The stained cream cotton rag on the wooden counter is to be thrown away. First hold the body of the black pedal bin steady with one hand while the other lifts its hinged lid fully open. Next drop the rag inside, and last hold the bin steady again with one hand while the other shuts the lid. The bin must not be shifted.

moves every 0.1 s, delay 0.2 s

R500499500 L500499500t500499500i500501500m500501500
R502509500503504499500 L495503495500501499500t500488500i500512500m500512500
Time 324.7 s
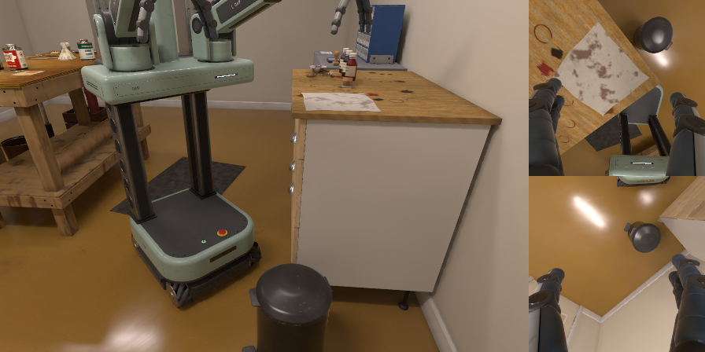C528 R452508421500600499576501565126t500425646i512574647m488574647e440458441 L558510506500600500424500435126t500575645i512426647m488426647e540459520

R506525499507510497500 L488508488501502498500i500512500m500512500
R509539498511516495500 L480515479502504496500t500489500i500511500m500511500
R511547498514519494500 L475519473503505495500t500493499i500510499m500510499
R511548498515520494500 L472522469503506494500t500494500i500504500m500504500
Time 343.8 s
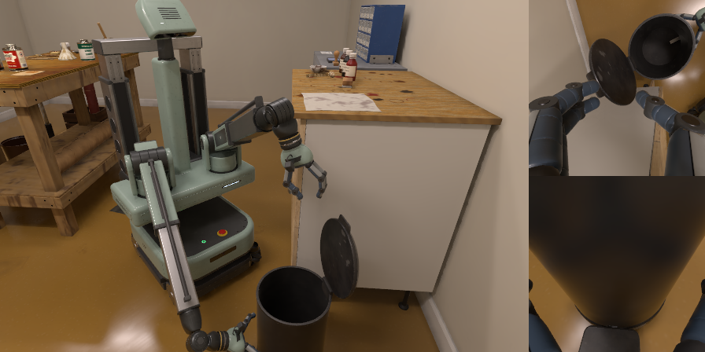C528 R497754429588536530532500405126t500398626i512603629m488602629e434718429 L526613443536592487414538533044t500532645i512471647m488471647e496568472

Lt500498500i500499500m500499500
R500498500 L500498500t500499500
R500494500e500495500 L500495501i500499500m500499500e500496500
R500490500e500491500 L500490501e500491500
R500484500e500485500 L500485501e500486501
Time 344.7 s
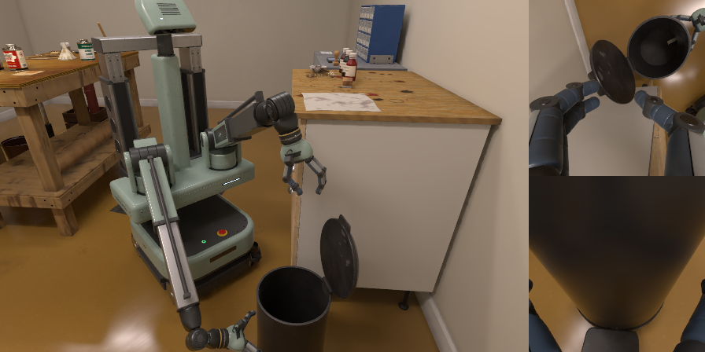C528 R497749429588536530532500405126t500398626i512603629m488602629e434712429 L526608443535593486414538534042t500530645i512471647m488471647e496562472

R500465500e500466500 L500465500e500467499
R500466500e500468500 L500466500e500467499
R500469500e500470500 L500469500e500470500
R500472500e500473500 L500472501e500472500
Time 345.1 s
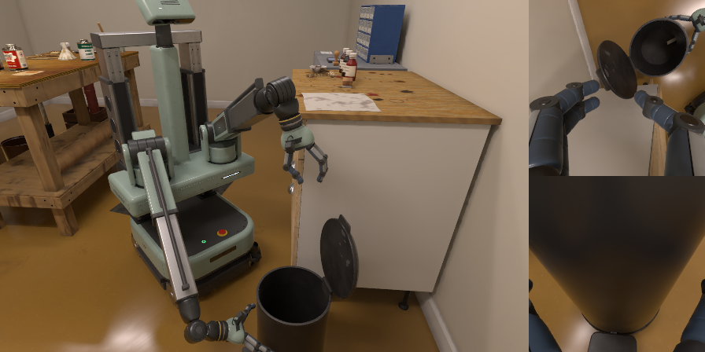C528 R497738429588536530532500405126t500398626i512603629m488602629e434701429 L526598443535593486414538534042t500530645i512471647m488471647e496551472

R500472500e500473500 L500472501e500473500
R500469500e500470500 L500469501e500470500
R500468500e500469500 L500468500e501469500
R500467500e500468500 L500467500e500468500
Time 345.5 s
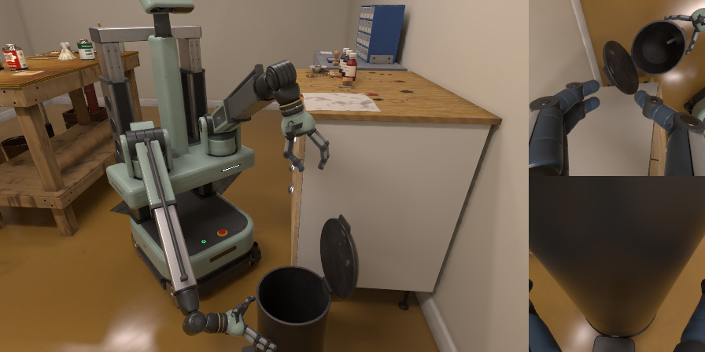C528 R497729429588536530532500405126t500398626i512603629m488602629e434692429 L526589443535593486414538534042t500530645i512471647m488471647e496542472

R500469500e500470500 L500469500e500470500
R500471500e500472500 L500471500e500472500
R500474500e500475500 L500474500e500475500
R500476500e500477500 L500476500e500477500
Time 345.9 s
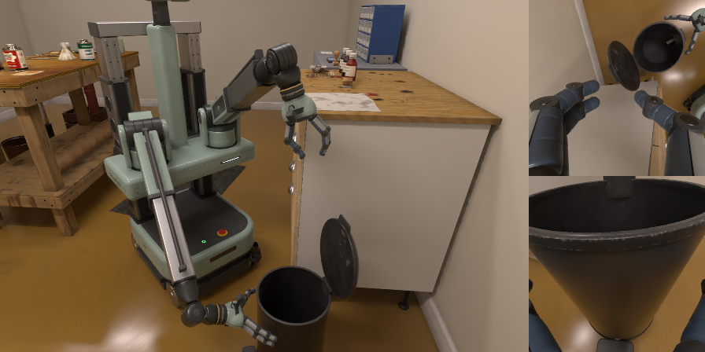C528 R497719429588536530532500405126t500398626i512603629m488602629e434682429 L526579443535593486414538534042t500530645i512471647m488471647e496532472

R500477501e500478500 L500477501e500478500
R500479501e500480500 L500479501e500479500
R500478501e500479500 L500478501e500478500
R500475500e500476500 L501475500e500475500
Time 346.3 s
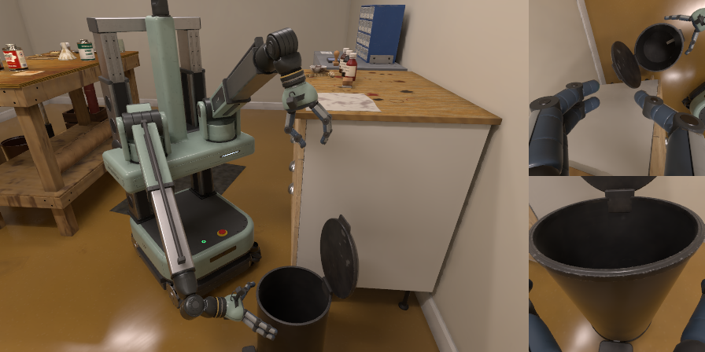C528 R497712429588536530532500405126t500398626i512603629m488602629e434675429 L526571443535593486414538534042t500530645i512471647m488471647e496525472

R500472500e500472500 L500472500e500472500
R500470500e500471500 L500470500e500471500
R500471500e500472500 L500471500e500472500
R500473500e500474500 L500473500e500474500
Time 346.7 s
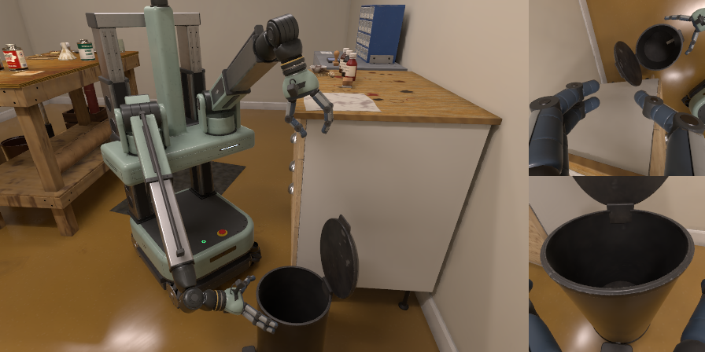C528 R497704429588536530532500405126t500398626i512603629m488602629e434667429 L526563443535593486414538534042t500530645i512471647m488471647e496517472

R500476500e500477500 L500476501e500477500
R500476500e500476500 L500476501e500476500
R500472500e500473500 L500472501e500473500
R500469500e500470500 L500470500e500470500
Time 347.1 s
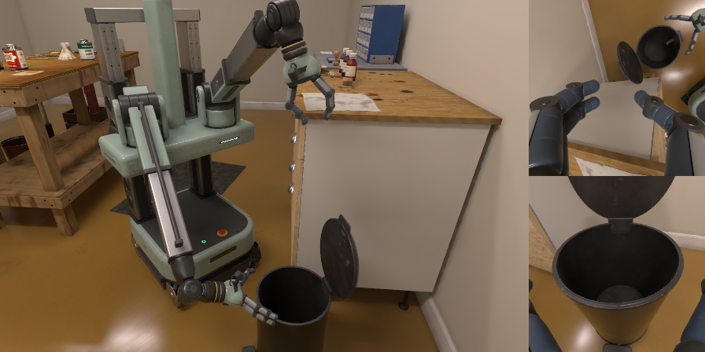C528 R497696429588536530532500405126t500398626i512603629m488602629e434659429 L526555443535593486414538534042t500530645i512471647m488471647e496509472

R500469500e500470500 L500469500e500470500
R500471500e500472500 L500472500e500472500
R500472500e500473500 L500472500e500473500
R500473500e500474500 L500473501e500474500
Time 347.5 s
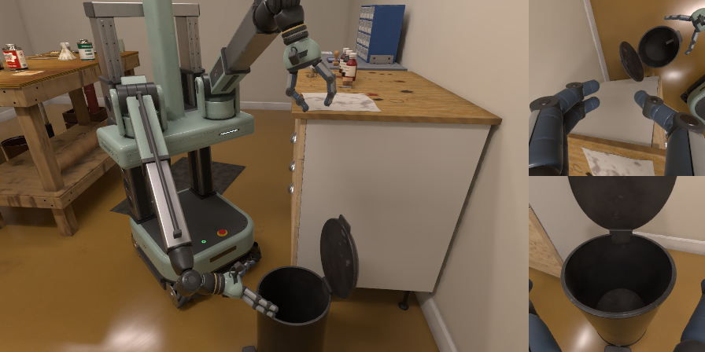C528 R497687429588536530532500405126t500398626i512603629m488602629e434650429 L526546443535593486414538534042t500530645i512471647m488471647e496500472

R500476500e500477500 L500476501e500476500
R500481500e500481500 L500480501e500481501
R500486500 L500486500
hold
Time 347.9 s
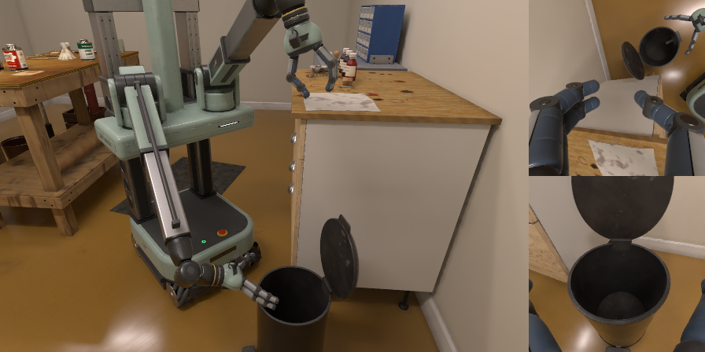C528 R497679429588536530532500405126t500398626i512603629m488602629e434642429 L526538443535593486414538534042t500530645i512471647m488471647e496492472

L500495500
hold
hold
hold
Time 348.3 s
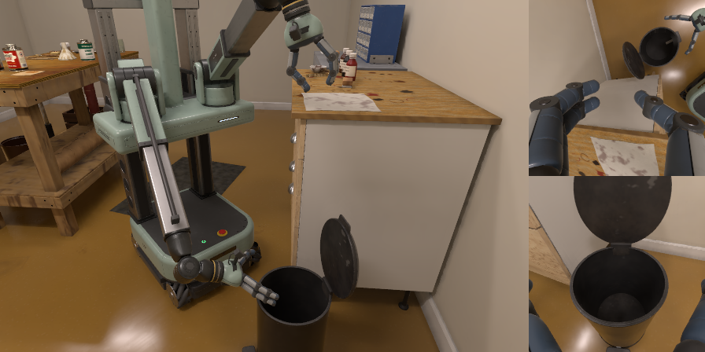C528 R497677429588536530532500405126t500398626i512603629m488602629e434641429 L526536443535593486414538534042t500530645i512471647m488471647e496490472

hold
L507502517501500502500
L514506534501500504500
L521511551502500505500
L524514559502500506500
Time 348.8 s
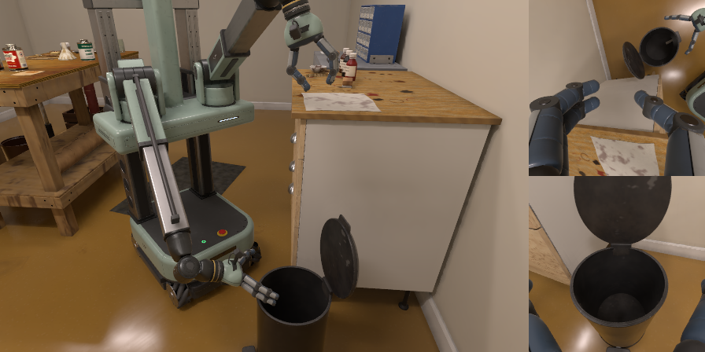C528 R497677429588536530532500405126t500398626i512603629m488602629e434640429 L527536445534593487413537534042t500530645i512471647m488471647e498491475

L525515562503500507500
L525515564503500508500
L526514564503500508500
L526514564503500507500
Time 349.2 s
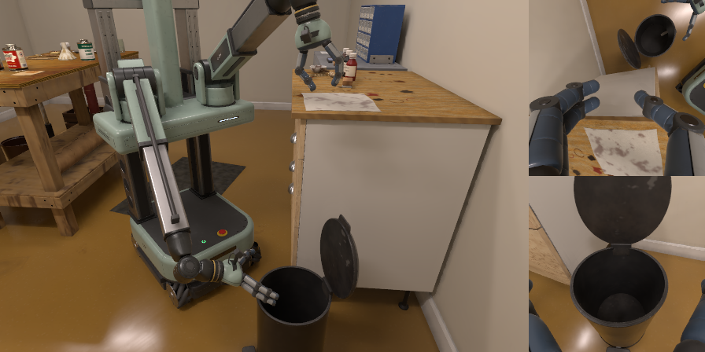C528 R497676429588536530532500405126t500398626i512603629m488602629e434640429 L534541463528595489411530535042t500530645i512471647m488471647e507494491

L526513564503500507500
L525513564503500507500
L525513564503500507500
L526513564503500506500
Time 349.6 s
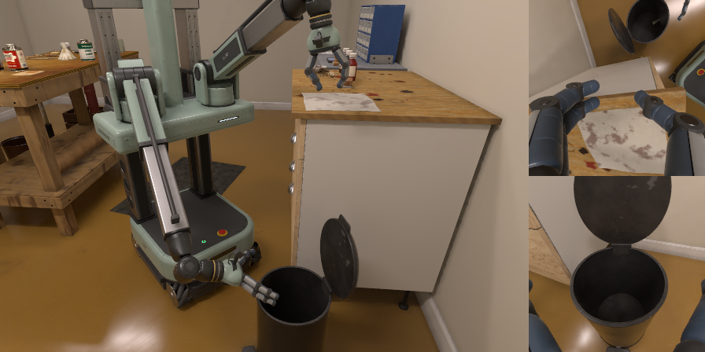C528 R497676429588536530532500405126t500398626i512603629m488602629e434640429 L542545483520598492409522536042t500530645i512471647m488471647e517498508

L526514564503500506500
L526515564503500507500
L524518562504500507500
L523520558504500507500
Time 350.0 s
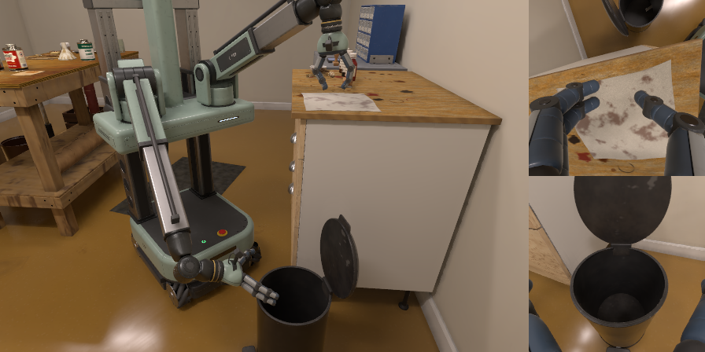C528 R497676429588536530532500405126t500398626i512603629m488602629e434640429 L551550504513599494408514536042t500530645i512471647m488471647e527501524

L519523549503500507500
L516525539503500506500
L511525527503500505500
L507523516502500504500
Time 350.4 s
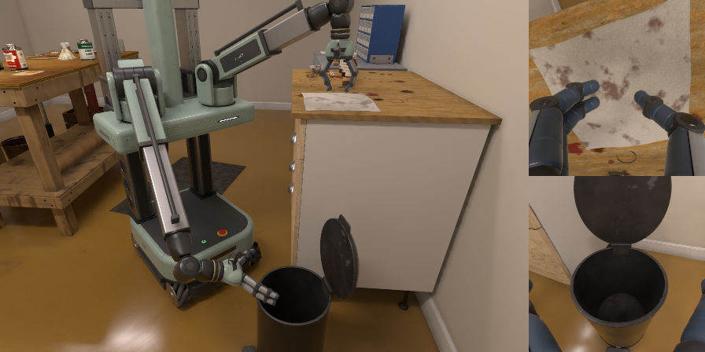C528 R497676429588536530532500405126t500398626i512603629m488602629e434640429 L557557522505600497407506537042t500530645i512471647m488471647e536507536

L503519508502499503500
L501516504
L500510501
L500505500500500500500
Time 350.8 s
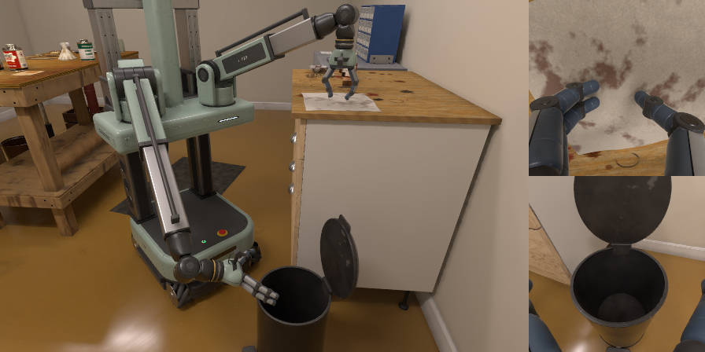C528 R497676429588536530532500405126t500398626i512603629m488602629e434640429 L560564527500600500407500536042t500530645i512471647m488471647e539513539

hold
hold
Lt500496500i500505500m500505500
hold
Lt500495500
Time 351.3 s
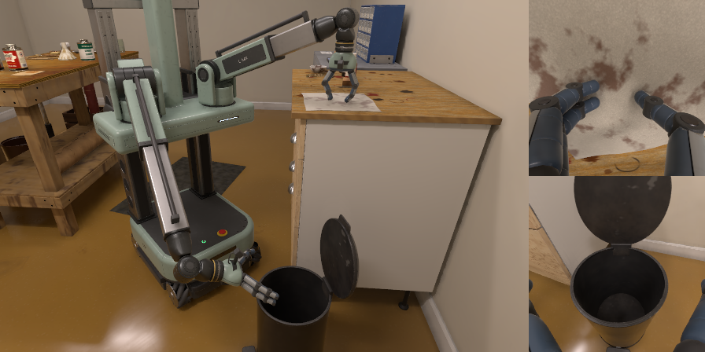C528 R497676429588536530532500405126t500398626i512603629m488602629e434640429 L560565527501600500407501536041t500530645i512471646m488471647e539513539

Lt500496500i500505500m500505500
Lt500496500m500505500
Lt500496500i500504500
L500503500t500496500i500504500m500504500
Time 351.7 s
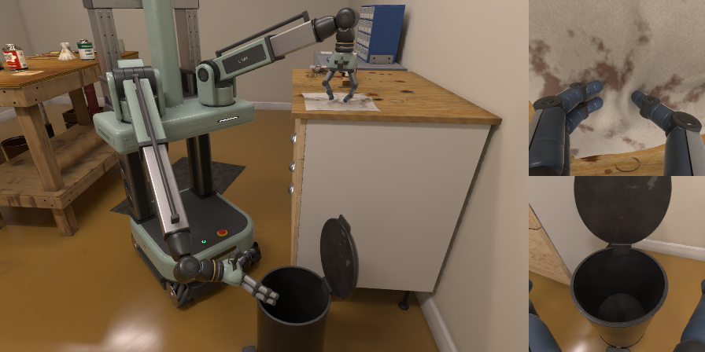C528 R497676429588536530532500405126t500398626i512603629m488602629e434640429 L560565527500600500407500536032t500525645i512477646m488477646e539513539

Lt500496500i500504500m500504500
Lt500496500i500504500m500504500
Lt500501501i500504501m500504501
Li500504501m500504501
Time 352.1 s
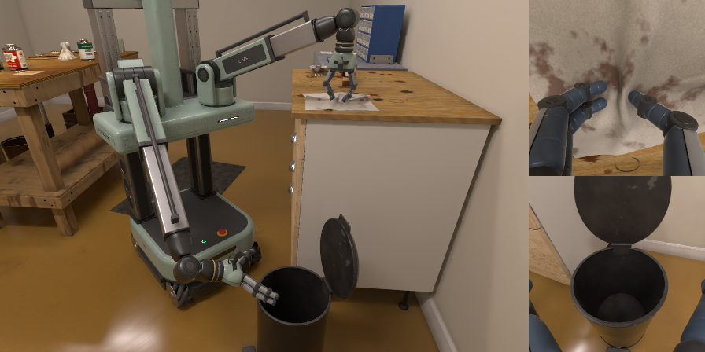C528 R497676429588536530532500405126t500398626i512603629m488602629e434640429 L560565527500600500407500536023t500521645i512481646m488481646e539513539

Li500504500m500504500
Lt500502500i500505500m500505500
Li500505500m500505500
hold
Li500504500m500504500
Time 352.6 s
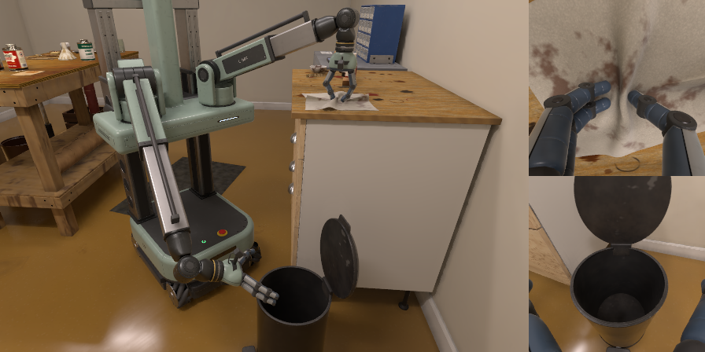C528 R497676429588536530532500405126t500398626i512603629m488602629e434640429 L560565527500600500407500536019t500522645i512486646m488487646e539513539

Li500504500m500504500
Li500504501m500504501
Li500504501m500504501
Li500504501m500504501
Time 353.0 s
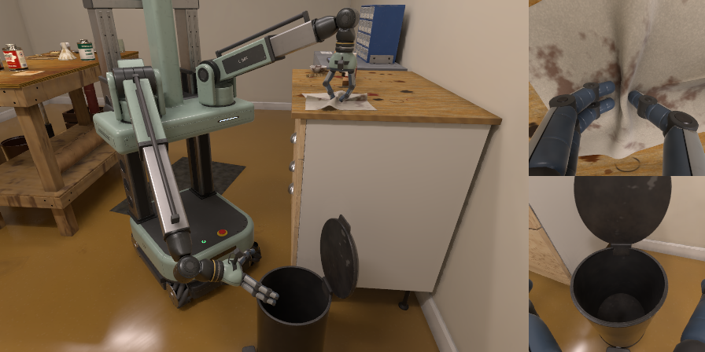C528 R497676429588536530532500405126t500398626i512603629m488602629e434640429 L560565527500600500407500536014t500522645i512491646m488492646e539513539

Li500504500m500505500
Li500505500m500505500
Li500502500m500501500
Lt500488496i500508496m500508496
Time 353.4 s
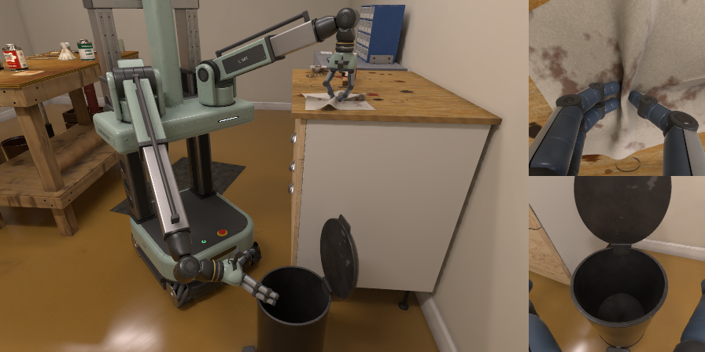C528 R497676429588536530532500405126t500398626i512603629m488602629e434640429 L560565527500600500407500536009t500522645i512496646m488497646e539513539

Lt500476490i500516491m500516491
Lt500468484i500522486m500522486
hold
L500499500i500520488m500519488
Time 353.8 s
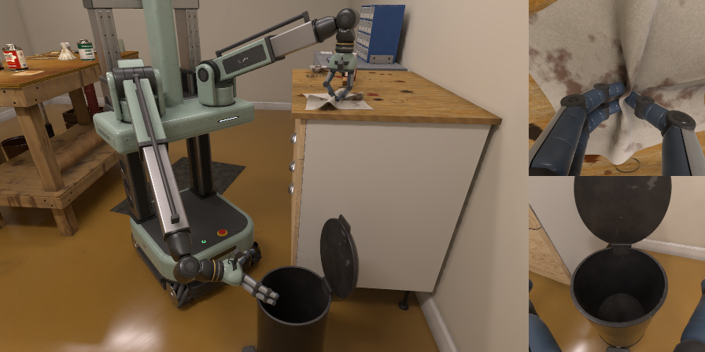C528 R497676429588536530532500405126t500398626i512603629m488602629e434640429 L560566527500600500407500536000t500515643i512502644m488503644e539514539

L500497500
L500495500
L500493499
L499487499500500499500m500519488
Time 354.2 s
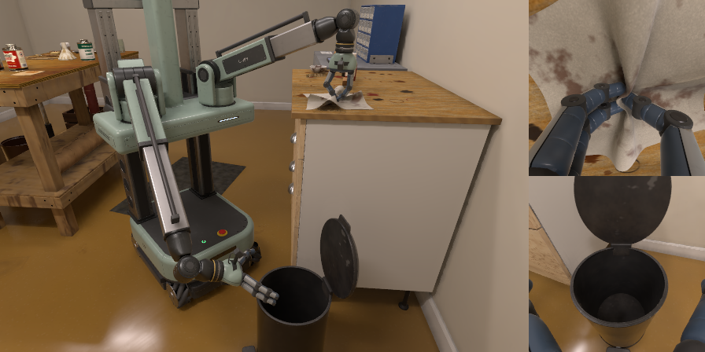C528 R497676429588536530532500405126t500398626i512603629m488602629e434640429 L560566527500600500407500536000t500514642i512502644m488504644e539513539

L499480498499499498500
L498470495498498496500
L497462491497497493500
L495454484496496491500
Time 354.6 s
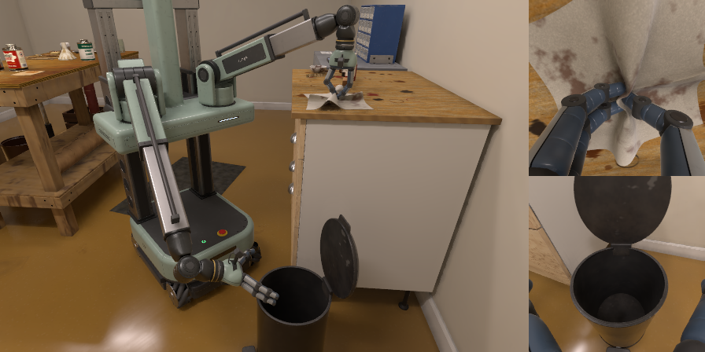C528 R497676429588536530532500405126t500398626i512603629m488602629e434640429 L560562527501600500407501536000t500514643i512502644m488504644e538509539

L492449477495495490500
L490447470495495491500
L487449463496495492500
L485454458497495492500
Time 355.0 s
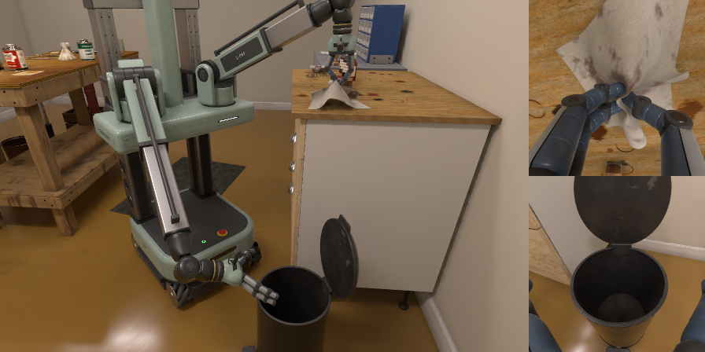C528 R497676429588536530532500405126t500398626i512603629m488602629e434640429 L558547522511599495406512531000t500514643i512502644m488504644e532497535

L485460456497494493500t500474486
L488472467
Li500521487
hold
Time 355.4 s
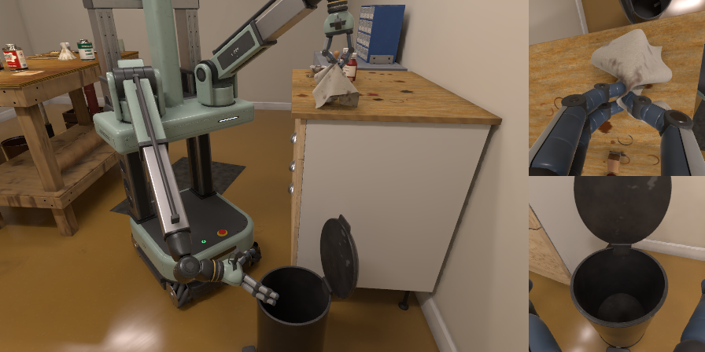C528 R497676429588536530532500405126t500398626i512603629m488602629e434640429 L554533509519598493405521525000t500514643i512502644m488504644e525486525

hold
hold
hold
hold
